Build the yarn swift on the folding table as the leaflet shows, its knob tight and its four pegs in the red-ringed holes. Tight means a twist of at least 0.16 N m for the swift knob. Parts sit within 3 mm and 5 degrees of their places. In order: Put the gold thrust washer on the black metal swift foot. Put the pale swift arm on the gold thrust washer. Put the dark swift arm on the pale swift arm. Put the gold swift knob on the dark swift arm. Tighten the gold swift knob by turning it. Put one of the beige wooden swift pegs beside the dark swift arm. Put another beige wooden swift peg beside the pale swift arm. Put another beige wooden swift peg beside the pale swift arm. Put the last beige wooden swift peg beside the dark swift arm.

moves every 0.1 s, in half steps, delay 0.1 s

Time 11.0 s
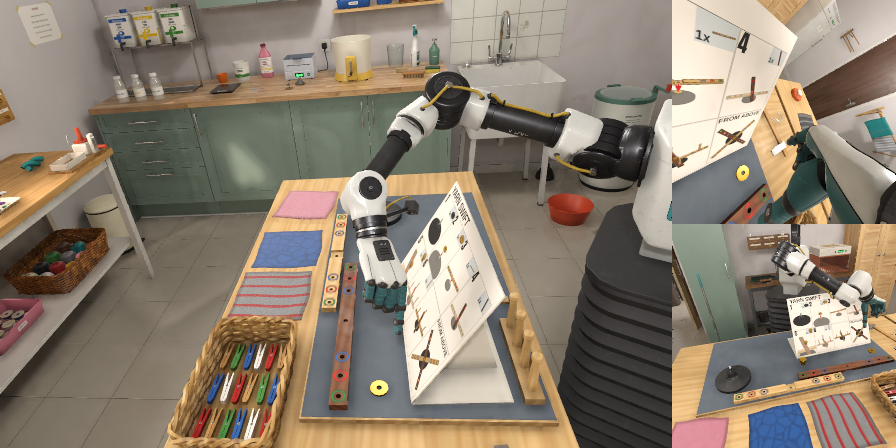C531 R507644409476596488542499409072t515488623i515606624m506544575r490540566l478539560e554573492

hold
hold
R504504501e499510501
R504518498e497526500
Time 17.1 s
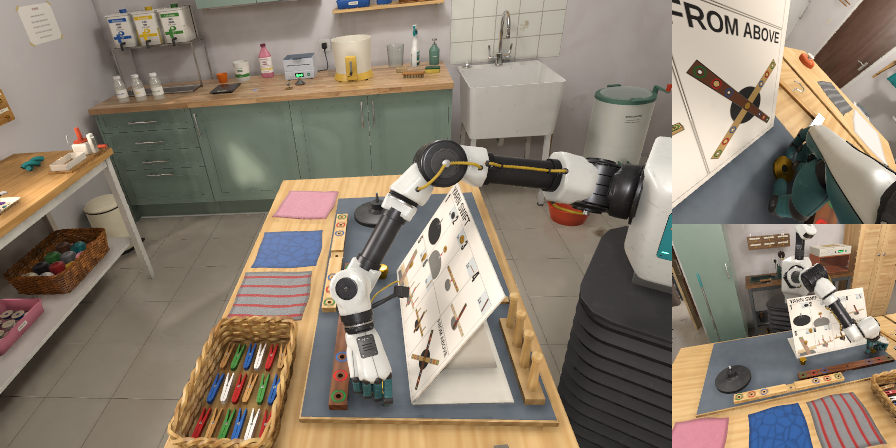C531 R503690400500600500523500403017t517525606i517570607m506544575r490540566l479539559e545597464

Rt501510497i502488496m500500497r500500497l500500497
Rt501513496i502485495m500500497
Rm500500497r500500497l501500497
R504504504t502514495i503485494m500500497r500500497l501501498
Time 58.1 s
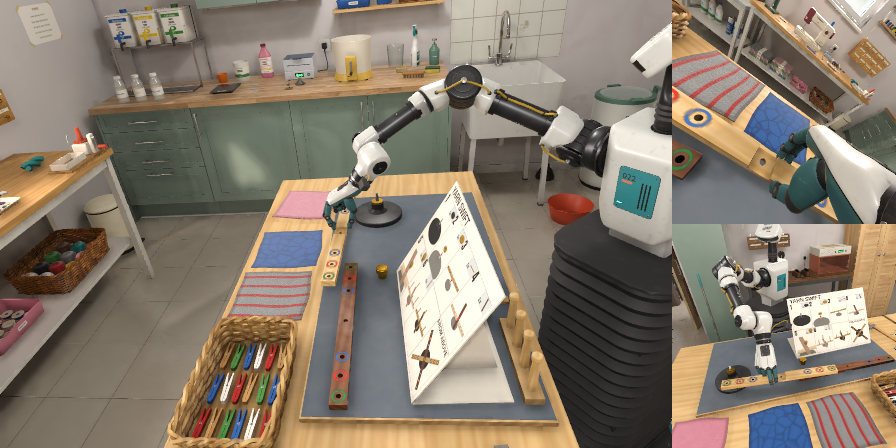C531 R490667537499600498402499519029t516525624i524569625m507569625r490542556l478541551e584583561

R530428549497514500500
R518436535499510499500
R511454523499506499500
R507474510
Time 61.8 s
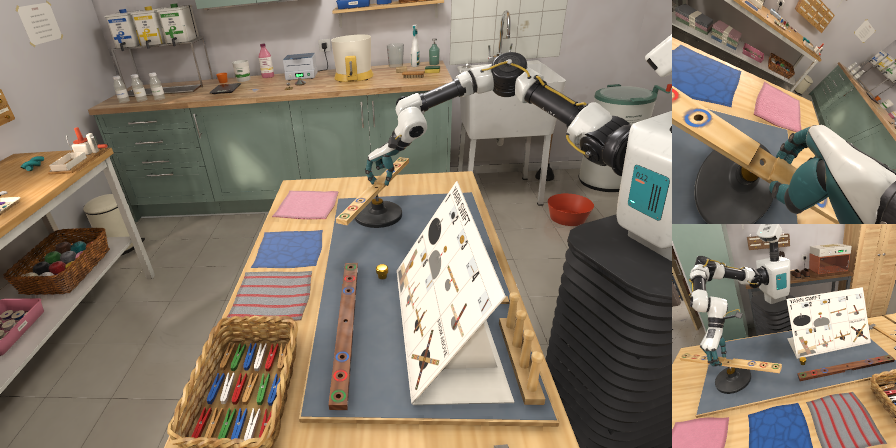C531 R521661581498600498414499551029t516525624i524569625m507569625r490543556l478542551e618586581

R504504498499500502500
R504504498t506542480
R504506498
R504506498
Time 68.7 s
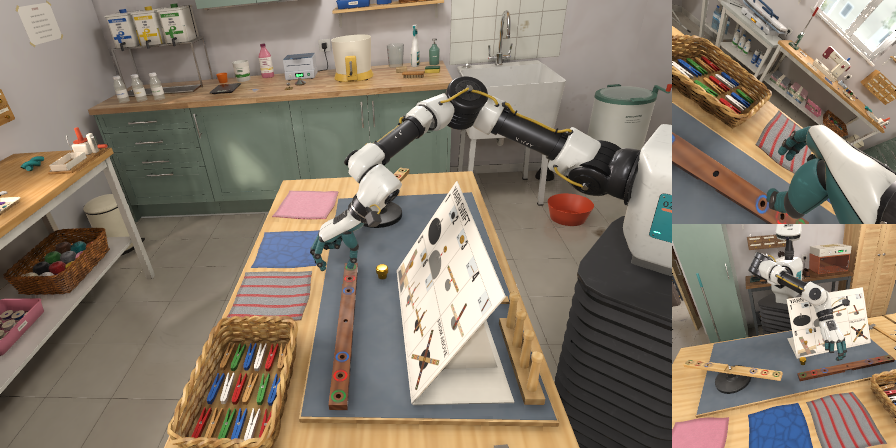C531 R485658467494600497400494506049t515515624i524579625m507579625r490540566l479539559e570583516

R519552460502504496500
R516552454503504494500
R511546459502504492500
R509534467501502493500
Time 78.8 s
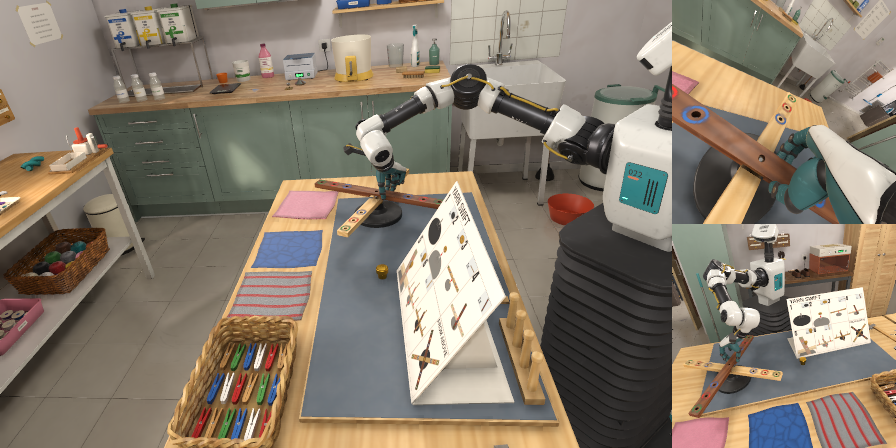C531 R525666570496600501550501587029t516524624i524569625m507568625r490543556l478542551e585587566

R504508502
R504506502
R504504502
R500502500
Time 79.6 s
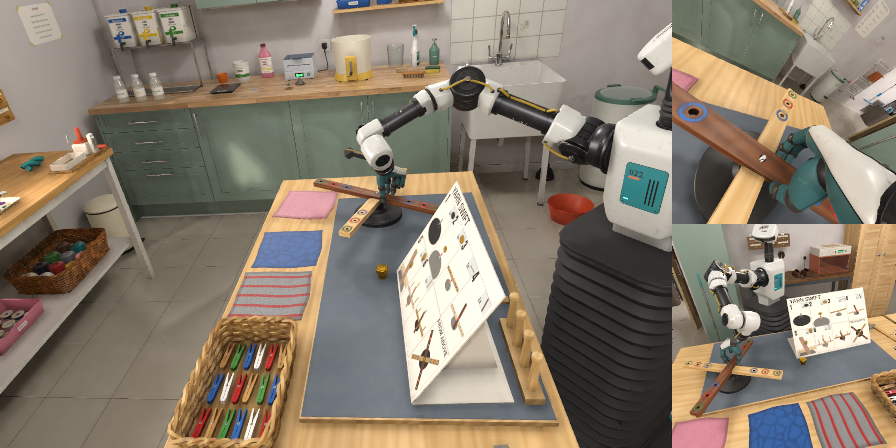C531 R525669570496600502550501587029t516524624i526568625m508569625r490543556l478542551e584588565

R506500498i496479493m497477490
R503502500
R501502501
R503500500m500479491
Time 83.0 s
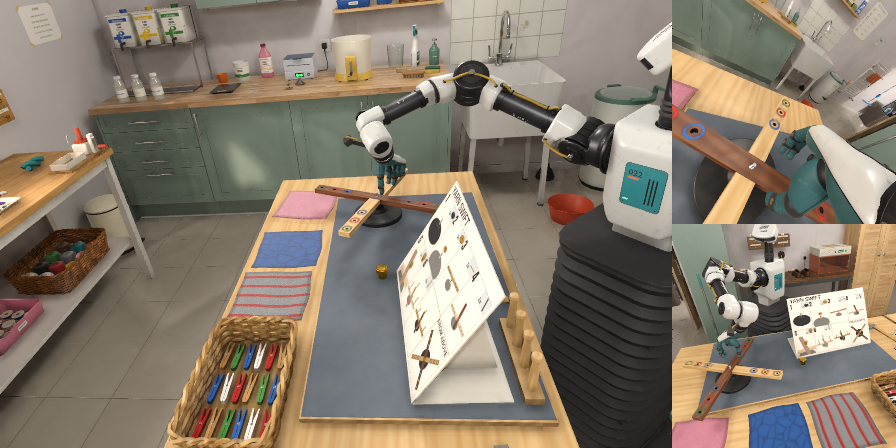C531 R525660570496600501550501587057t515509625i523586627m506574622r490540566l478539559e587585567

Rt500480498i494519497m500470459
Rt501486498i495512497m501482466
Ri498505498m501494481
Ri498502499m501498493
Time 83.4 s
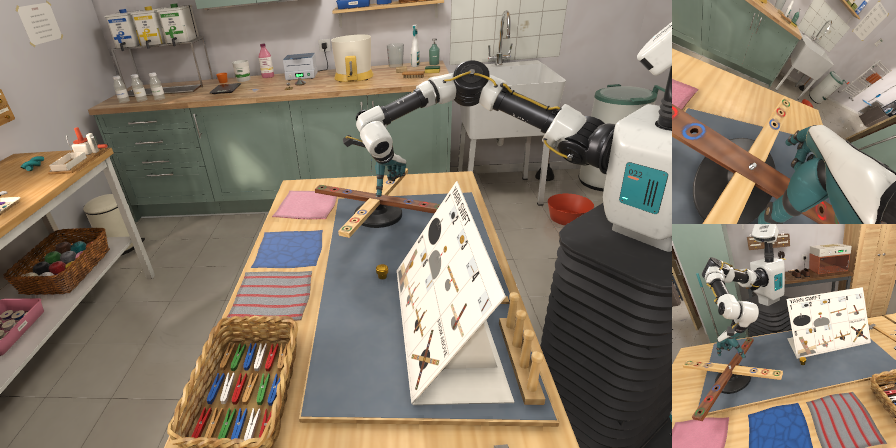C531 R525660570496600501550501587071t515489623i516605624m506544581r490540566l478539559e587585567

Rt500499500m500500495
Rm500500496
hold
hold
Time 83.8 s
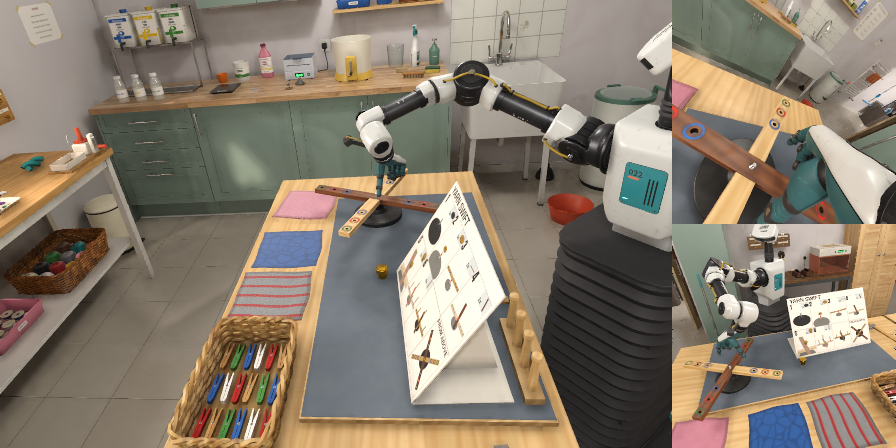C531 R525660570496600501550501587072t515487623i515606623m506544575r490540566l478539559e587585567

R502498490501510504500t500511501i500484502
R503498482501520507500t500514501i500481502
R500498473502530511500t500514501i500484501
R499498472502534514500i500488500
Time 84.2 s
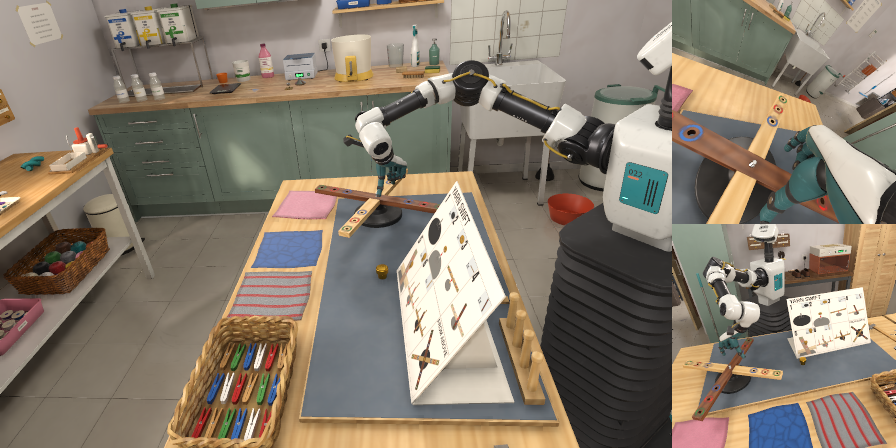C531 R525660567492600503559503580051t515500626i515588625m506544574r490540566l478539559e586584564

R500500470500536516500i500489500
R500500470498536515500t500502498i500495500
R500500470496536517500t500509499i500496500
R499498469496536517500t500511500
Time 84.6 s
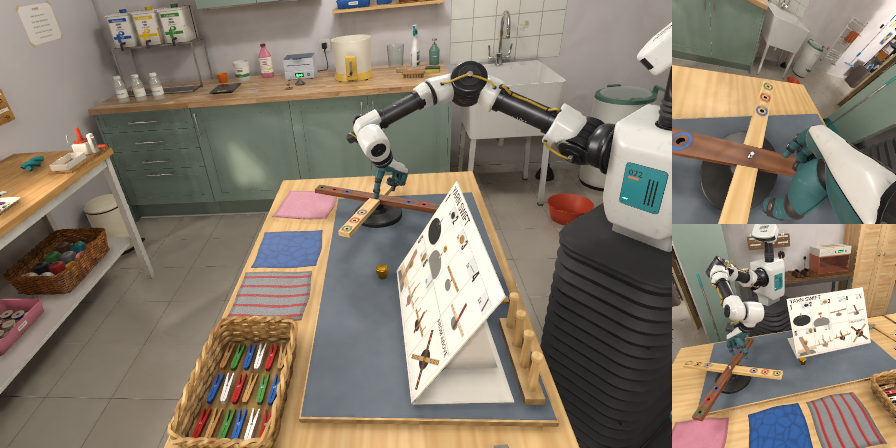C531 R524661562484598505575509566041t515505624i515579625m506544574r490540566l478539559e584584562

R501500467496536517500t500504500i501494499
R501500467493536517500t501517498i502480496m500500497r500500498l501501498
R501500467490536516500t500503500i500496500m500500499r500500501l501500500
R499500469489534518500t501517497i501489498m500500498r500500498l500500499
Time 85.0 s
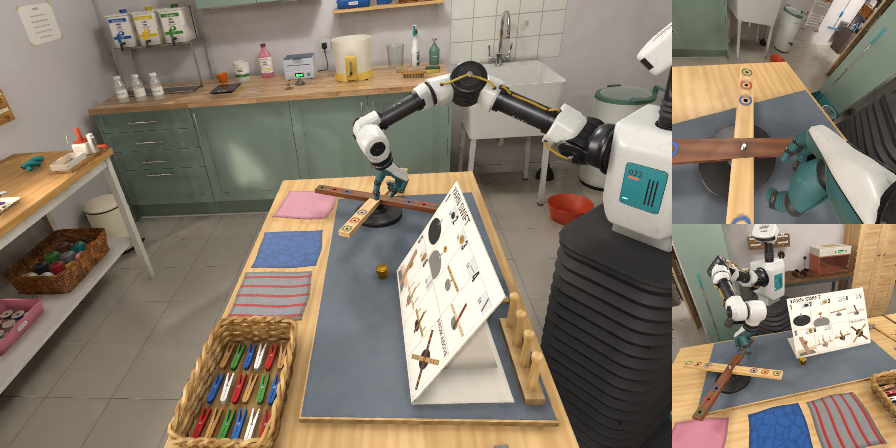C531 R523661556474596508587520545020t516519624i516566623m506544573r490540565l479539558e584584560

R499500469489534518500t499495501i499512502m500500502r500500501l500500501
R501500467488534516500l500500501
R499500466486534515500
R498500464485534513500
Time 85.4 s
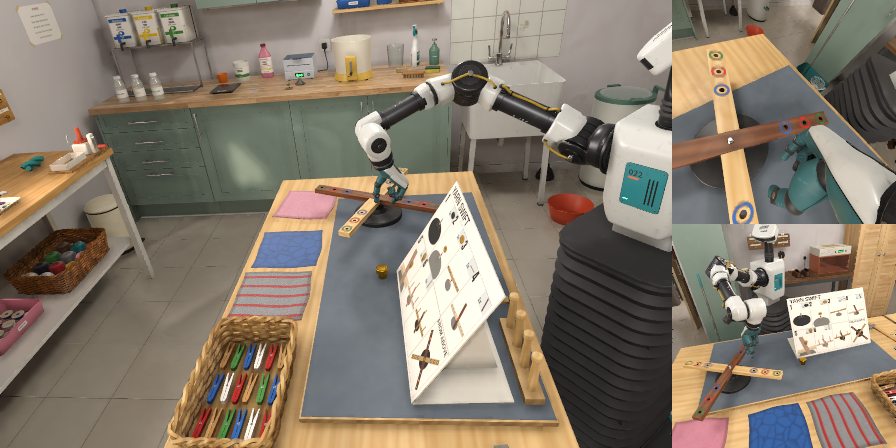C531 R522662549464593507592534518028t515517624i515576625m506543574r490540566l479539559e585584562

R498500464484534512500t500499500
R499500466482534510500
R498502464481534509500
R496500466481534506500
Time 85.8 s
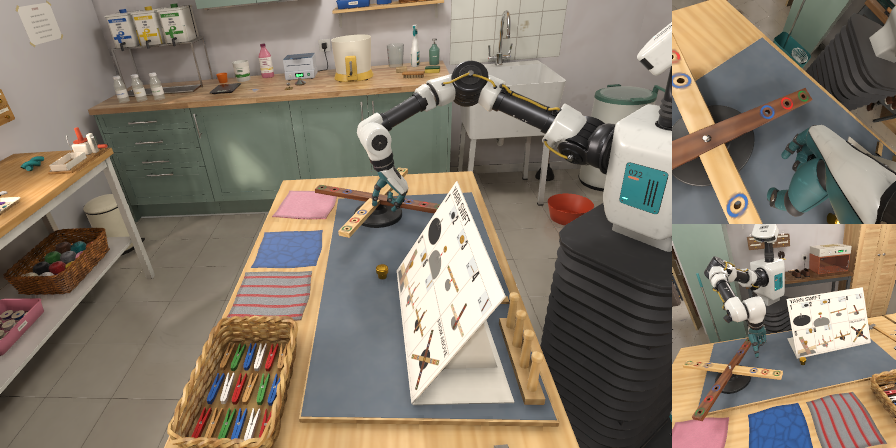C531 R521663543460591506591540495029t515516624i515577625m506543574r490540566l479539560e585584564

R495500464480534504500
R497500463480534504500
R497500463481532503500
R495500461480532502500
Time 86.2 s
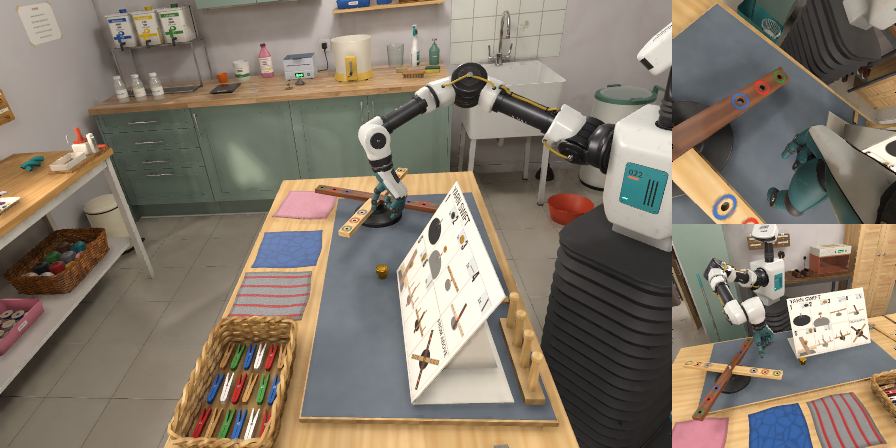C531 R520664535459591504586540469029t515516624i515577625m506543574r490540566l479539560e586586565

R495500461480534502500
R495502461480534502500
R494500460479534503500
R495500459479534503500
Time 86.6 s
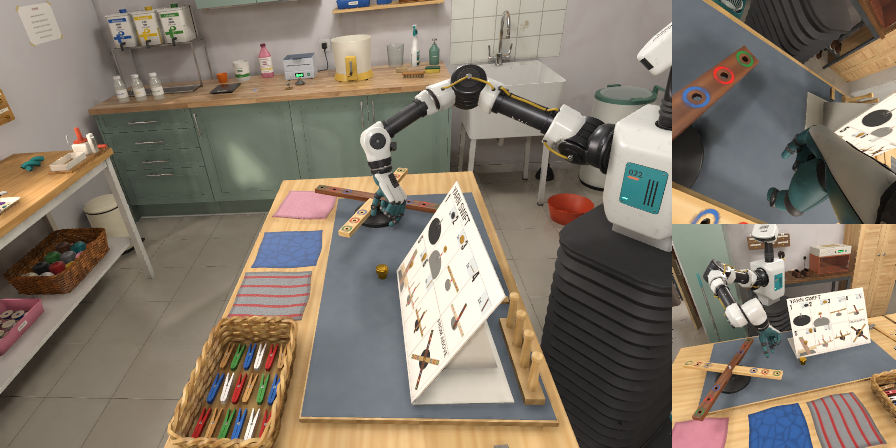C531 R518664528459591502576535445029t515516624i515577625m506543574r490540566l479539560e586587566

R495500459479534500500
R495500459480534499500
R493502458480534496500
R494500457481534493500
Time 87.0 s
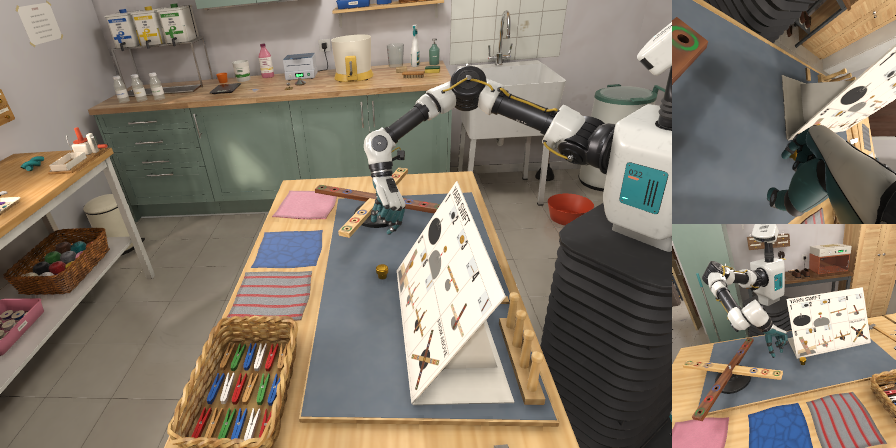C531 R517665519460591499560526424029t515516624i515577625m506543574r490540566l479539560e586589567

R493500458482532489500
R491498457485532486500
R491500457487532482500
R494500457488532481500
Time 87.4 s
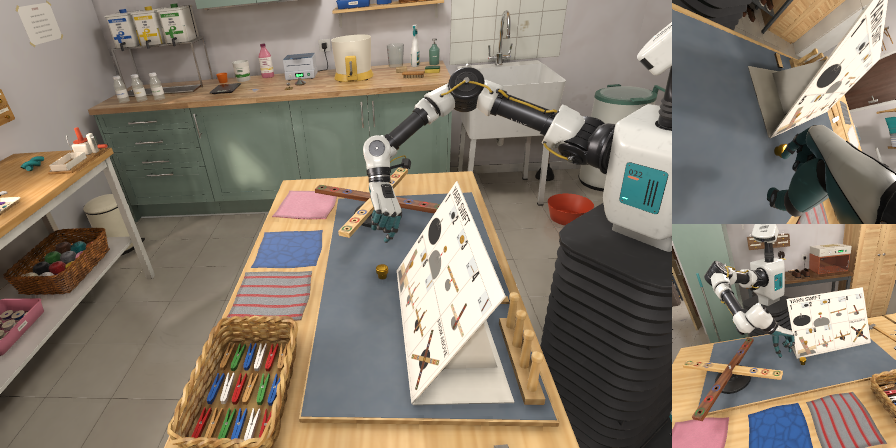C531 R515666511468595497542512410029t515516624i515577625m506543574r490540566l479539560e584589564

R494500457490532480500
R496500456491532481500
R496500456494530478500
R497500457497530479500
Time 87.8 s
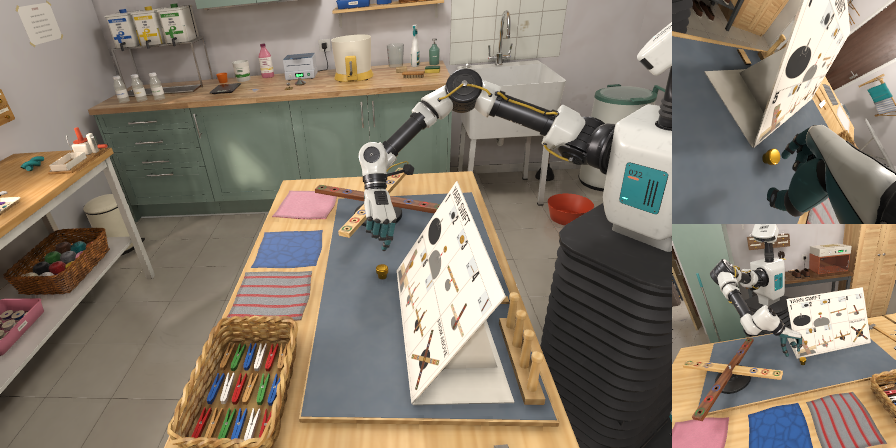C531 R514667501483599497520501402029t515516624i515577625m506543574r490540566l479539560e580587556

R497500457497530479500
R498500462498528480500
R501502467501522483500
R500502476502516487500
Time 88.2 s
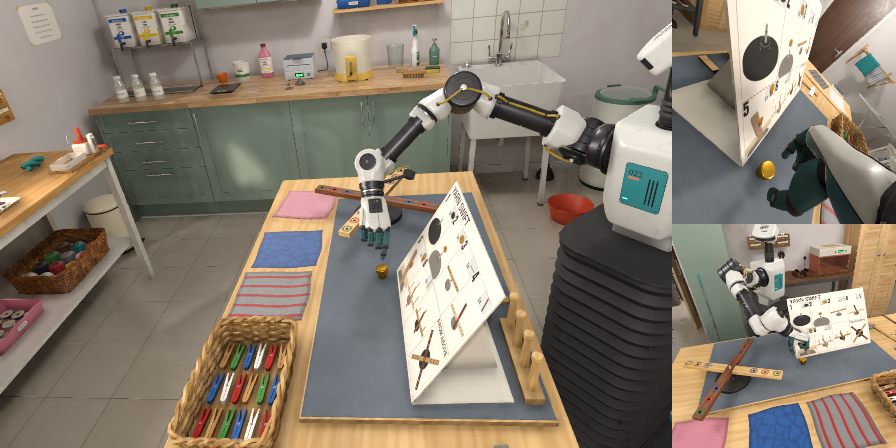C531 R513668494497600499502499400029t515516624i515577625m506543574r490540566l479539560e577586548

R502500485
hold
hold
R504496502500500500500
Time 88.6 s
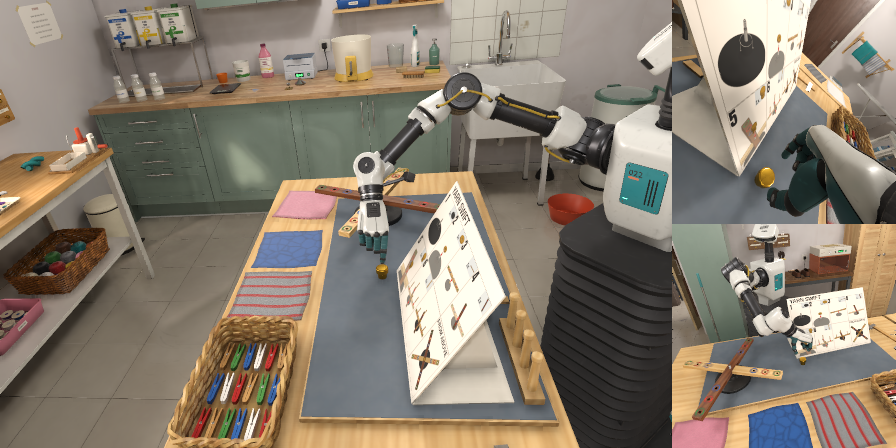C531 R513669492500600500498500400029t515516624i515577625m506543574r490540566l479539560e576586546

hold
hold
R501520499
R501542499
R503550500
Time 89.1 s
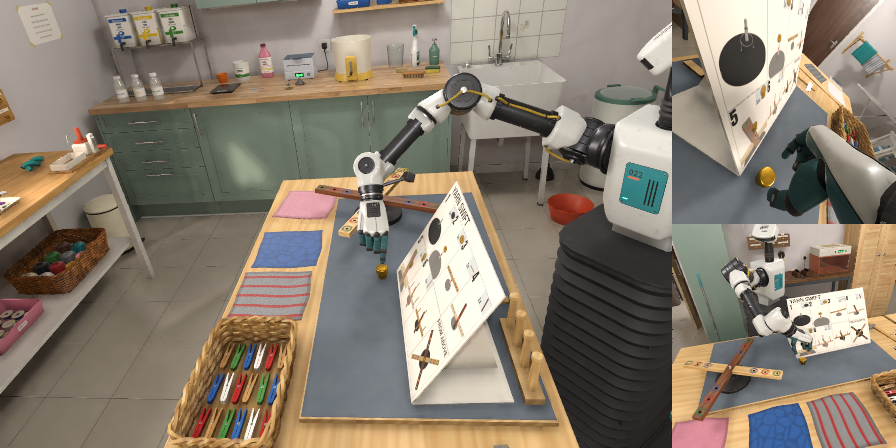C531 R513670492500600500498500400029t515516624i515577625m506543574r490540566l479539560e576586545

R503540500t500506500i500495500
R503530500
R504522499i500495500
R504512499t500505500i499495500
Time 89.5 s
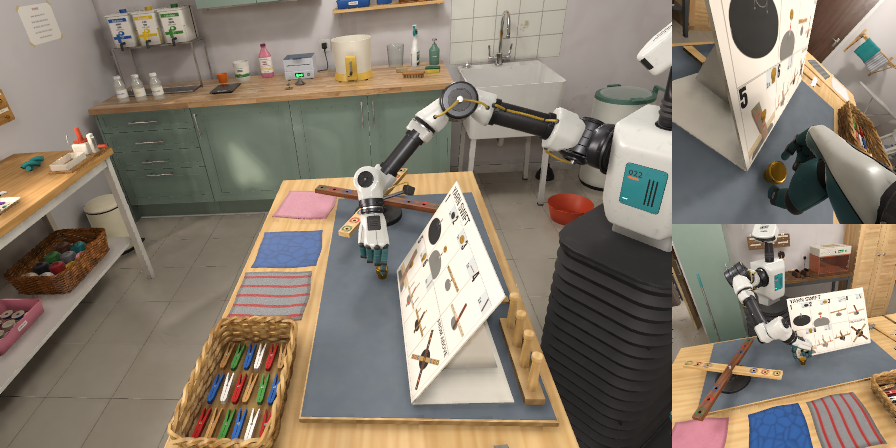C531 R513680492500600500498500400022t515521625i515573625m506543574r490540566l479539560e573591543

Rt500504500i499495500
Rt500504500i500495500
Rt500505500i500501500
Rt500505500i500501500
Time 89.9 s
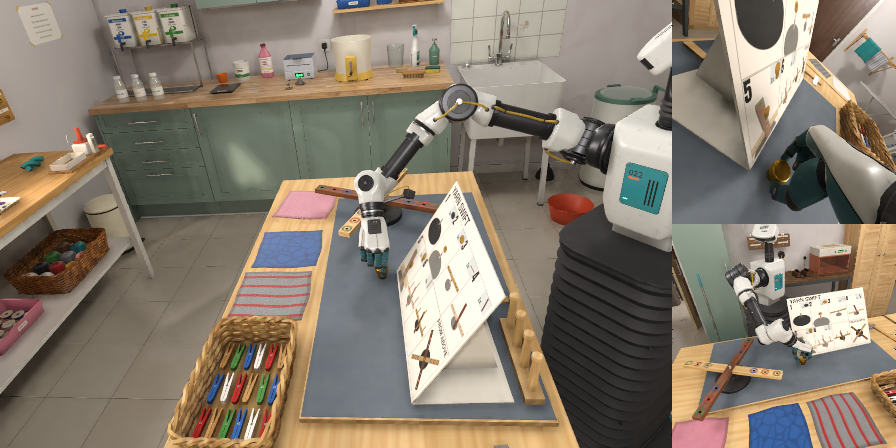C531 R513681492500600500498500400017t515525625i515570626m506543574r490540566l479539560e573591543

Rt500504499i500493499
Rt501510497i502484497m500500497r500500498l500501498
Rt501517495i503478494r500500497l501500497
Rt502519494i504478493m500500497l501500497
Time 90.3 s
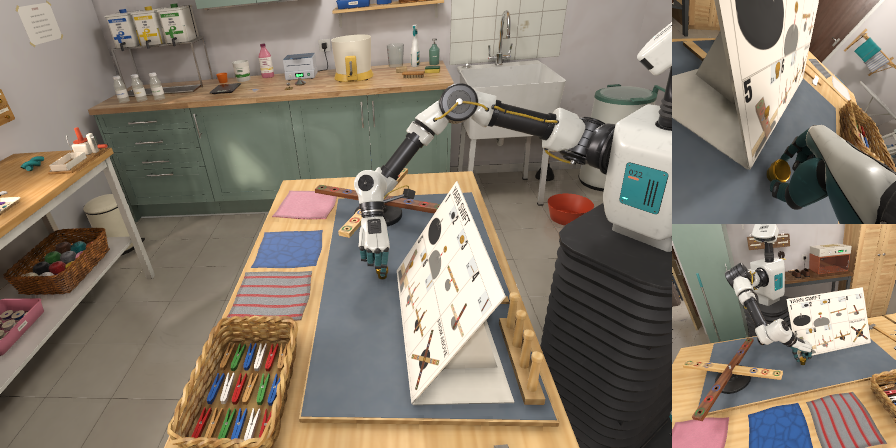C531 R513681492500600500498500400015t515526625i515569626m506543574r490540566l479539559e573591543

Rt502521493m500500497r500500497l501501497
Rm500500497r500500497l501500498
Rt502521494m500500497r500500497l500500498
R503492500m500500497r500500497l500500498
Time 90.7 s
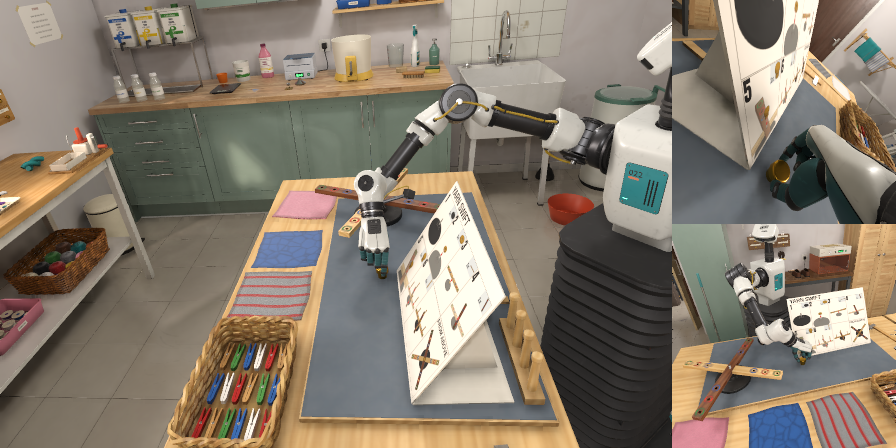C531 R513681492500600500498500400014t515527624i517568626m506544569r490540561l479540555e573591543

R503484500
R503472500m500500497r500501497l500501498
R504466499
R503464500
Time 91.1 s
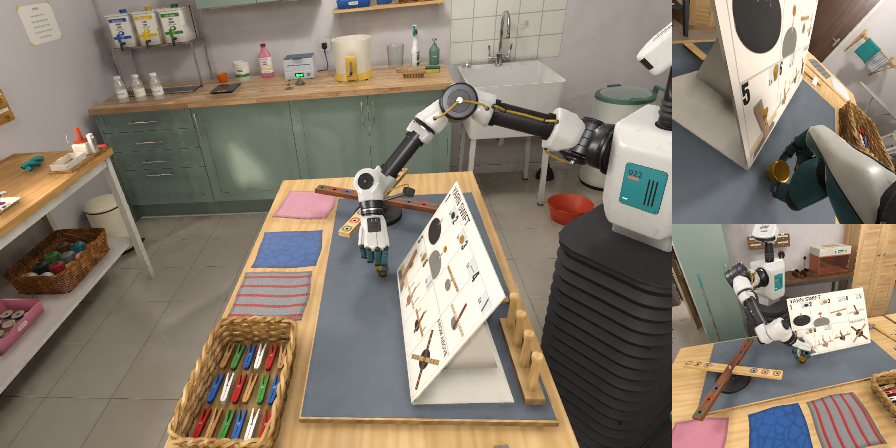C531 R513679492500600500498500400014t515527624i517568626m506544566r490540559l479540553e573590543

R504464507500496500500t503521494m500501498r500501499l500501499
R506466519500488500500
R509470532500480500500
R513474542500472500500m500501499r499501499
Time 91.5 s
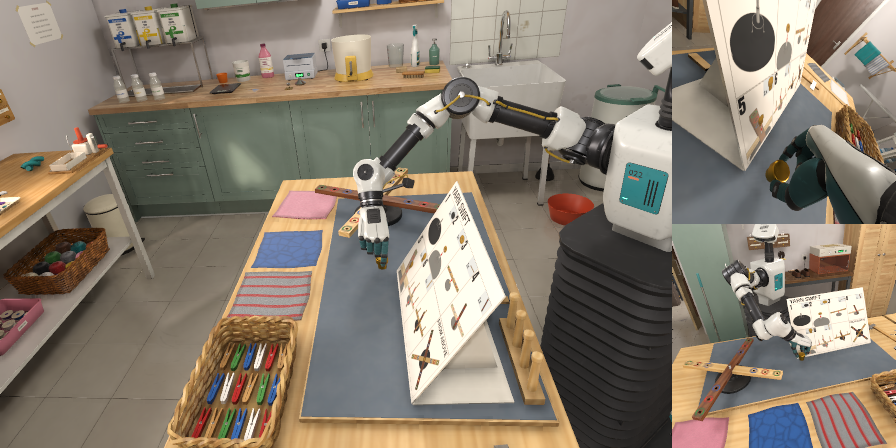C531 R514673494500600500501500400014t516527624i517568626m506544563r490541557l478541552e575588546

R516476545500466500500
R517476546500462500500
R519476542501458499500
R519478539501458499500
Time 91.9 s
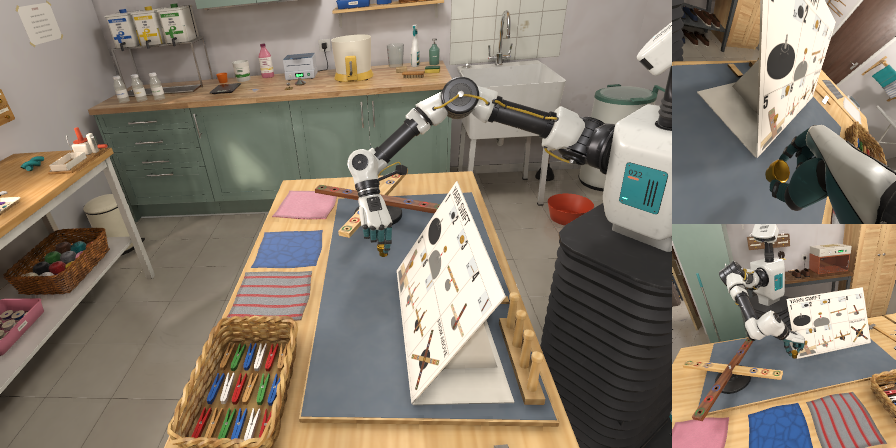C531 R516669502500600499523499403015t516527624i517568626m506545562r490542556l478542551e576589549

R519478534501458499500
R519478531500458500500
R520478528501458501500
R520480528500458500500
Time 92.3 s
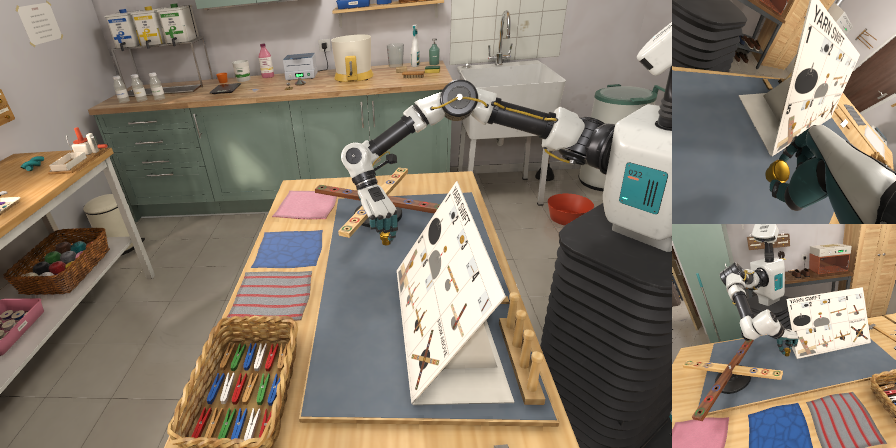C531 R518665510500600500549500413015t516527624i517568626m506545562r490542556l478542551e575591548

R520480525501460499500
R518480524501458499500
R519480521500458500500
R519480521500458500500
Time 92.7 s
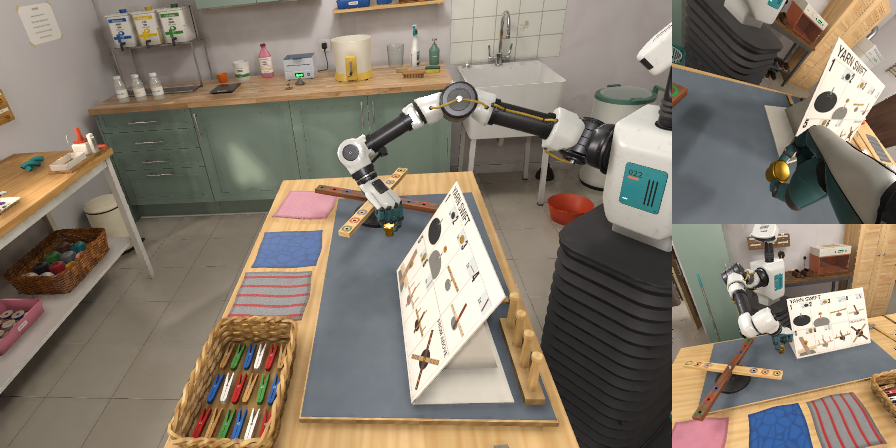C531 R522662516500600500574500433015t516527624i517568626m506545562r490542556l478542551e574591545

R519480518500460500500
R517480517503460500500t504521494i501479494r500501499
R517480517503460500500
R517480517500458500500
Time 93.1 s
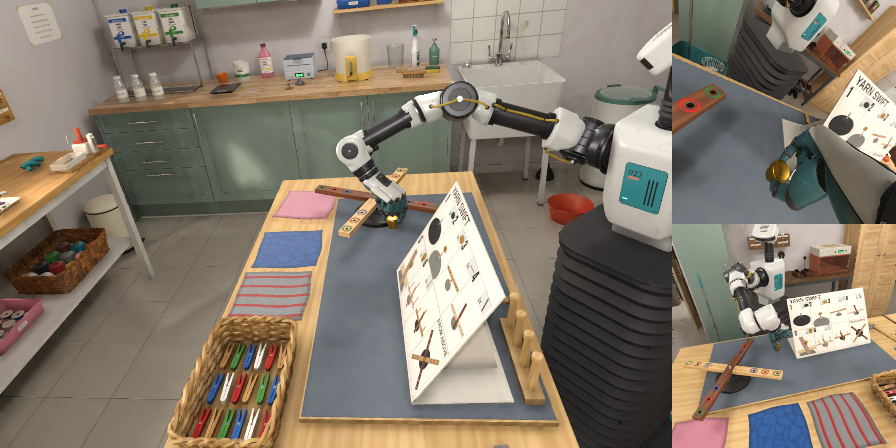C531 R524659519500600500588500453015t516527624i516568626m506545562r490542556l478542551e574590544

R517480517500458500500
R518480514500458500500t500520494
R518480514501460499500
R516480512501460499500
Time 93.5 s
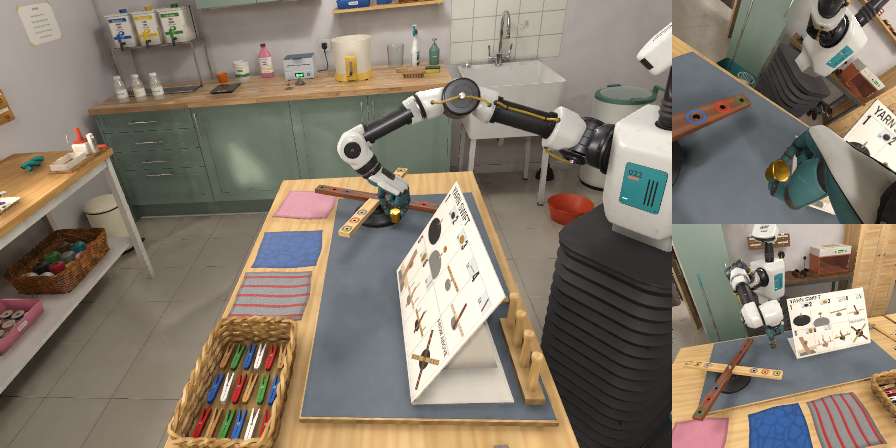C531 R527656523500600499598500481015t519527624i515568626m506545562r490543556l478542551e574587542

R516480512500458500500
R515480511500458500500
R513480512500458500500t499520494i504479493
R513480512503460500500
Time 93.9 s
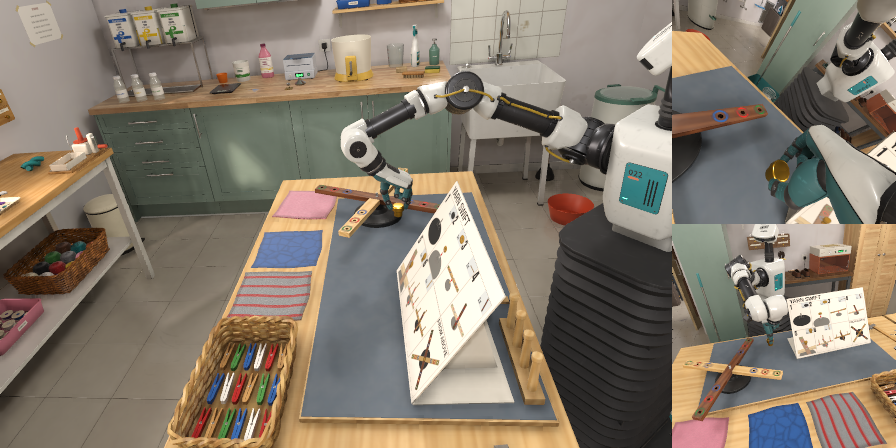C531 R529653525500600499600500509015t518527624i515568626m506545562r490543556l478542551e576583541

R513480512501460501500
R513480512500458500500
R511480512500458500500
R508480512500458500500
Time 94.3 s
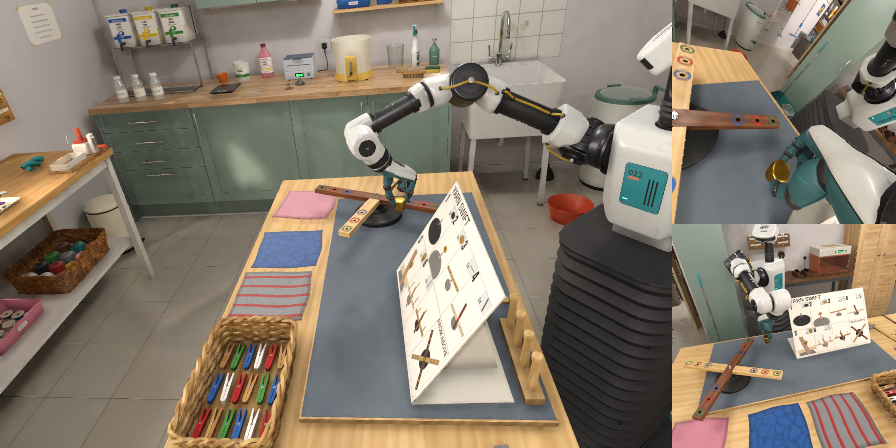C531 R531650528500600500593500536015t516527624i516568626m506545562r490543556l478542551e578578541

R505482514500458500500
R503484516501458499500
R500486516503460500500
R498488515501460501500
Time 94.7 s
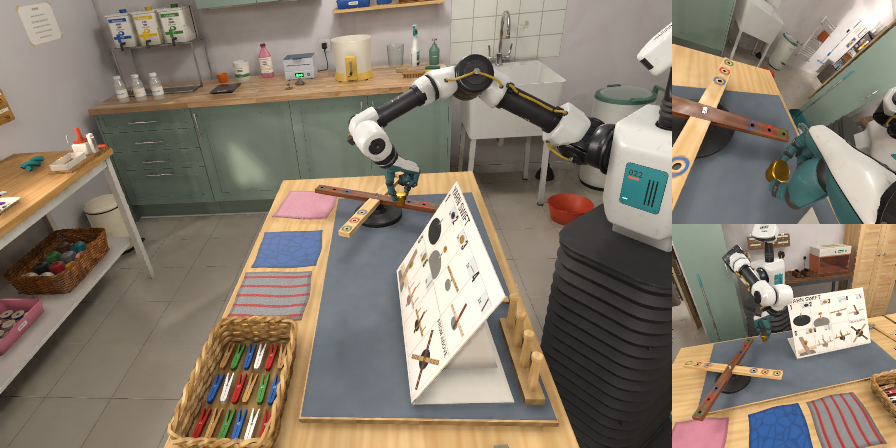C531 R531647531500600499579500561015t516527624i516568626m506545562r490543556l478542551e581574541

R496490514500462500500
R495494512500464500500
R495496510500470500500
R495496507501476501500
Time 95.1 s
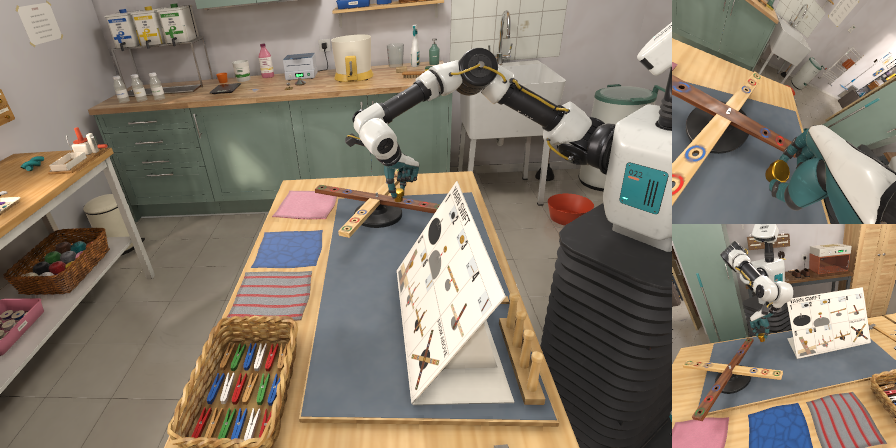C531 R530647534500600500558500582015t516527624i516568626m506545562r490543556l478542551e583571543

R498496504501486501500
hold
hold
hold
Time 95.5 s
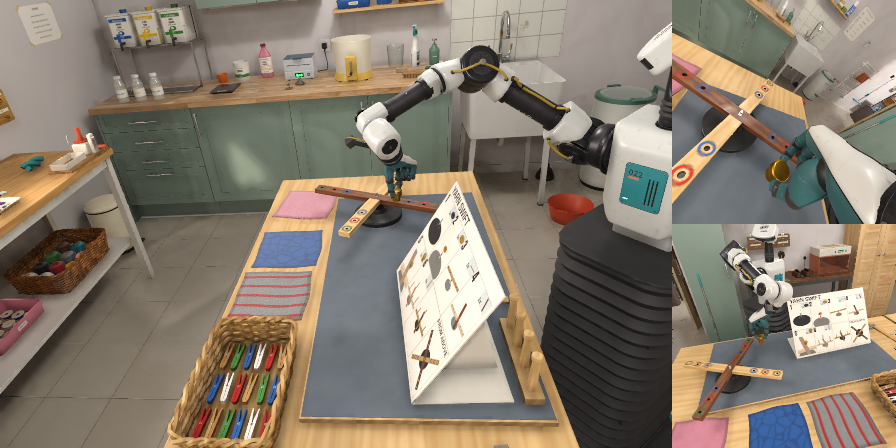C531 R529647535500600500550500586015t516527624i516568626m506545562r490543556l478542551e584570543

B499494498
B497484495
B494475491
B493468488
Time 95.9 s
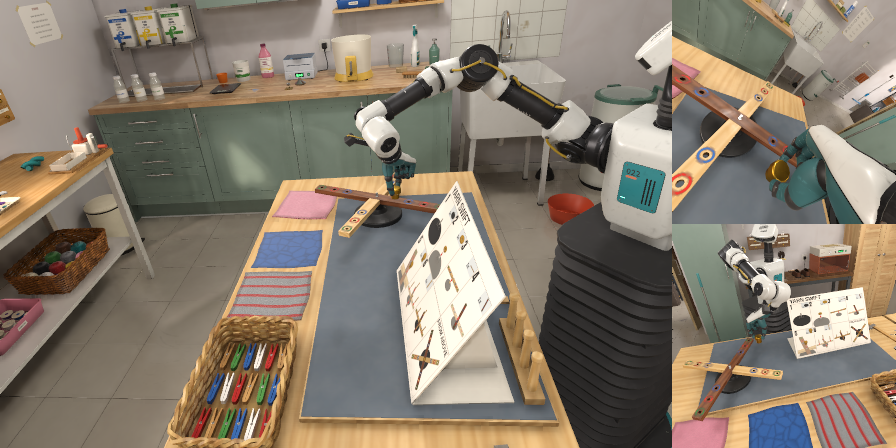C531 R528646540500600501551499586015t516527624i516568626m506545562r490543556l478542551e583570547

B492464487
B492464488
R506492492500500500500 B493467489
B495476492
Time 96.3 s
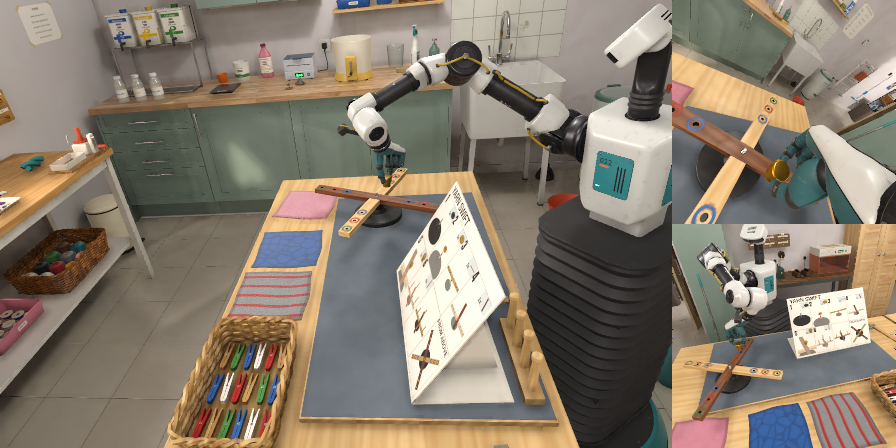C531 R524647562500600500555500584015t516527624i516568626m506545562r490543556l478542551e580571565

B497485495
hold
hold
hold
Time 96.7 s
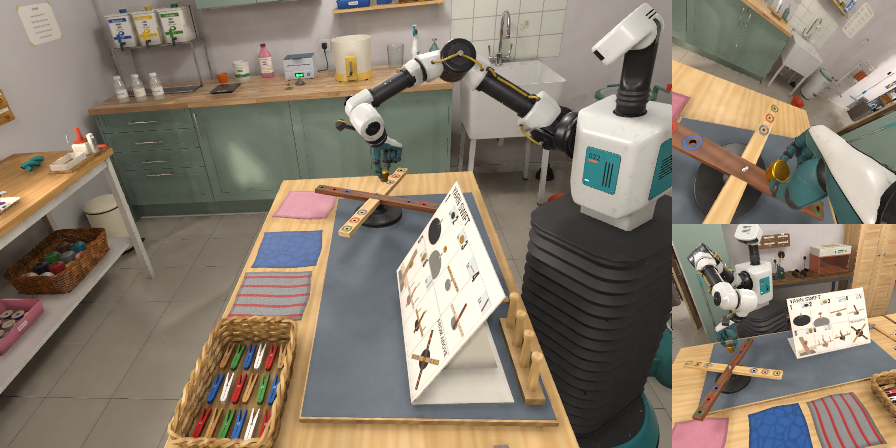C531 R524647568500600500556500583015t516527624i516568626m506545562r490543556l478542551e578570573

hold
hold
hold
hold
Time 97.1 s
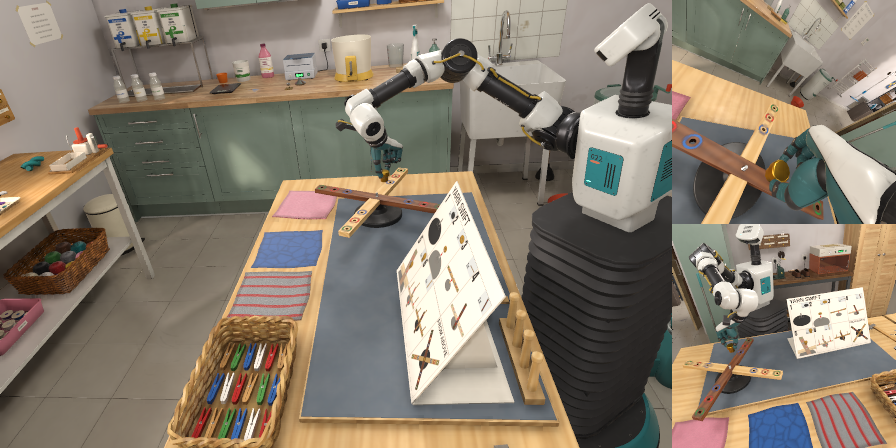C531 R524647568500600500556500583015t516527624i516568626m506545562r490543556l478542551e578570573

hold
R503496500500490500500
R501498501501478501500
R500500503501468501500
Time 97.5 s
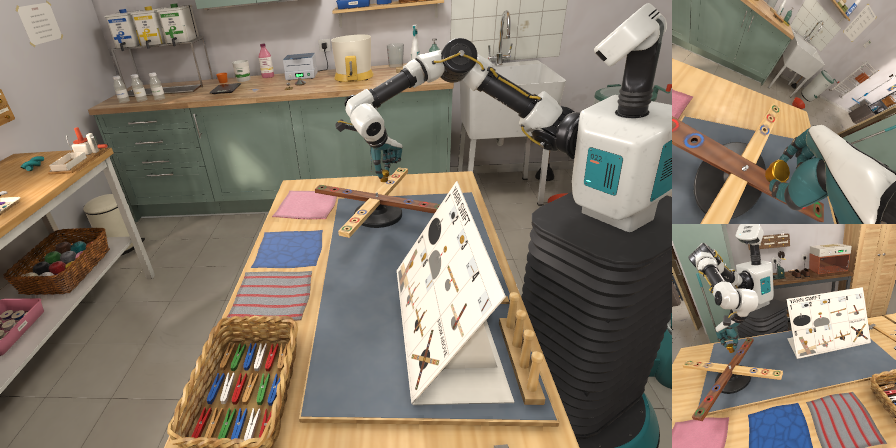C531 R524647568500600500552500585015t516527624i516568626m506545562r490543556l478542551e579570573

R500500503500462500500
R499500504500460500500
R500502506500460500500
R499502504500460500500
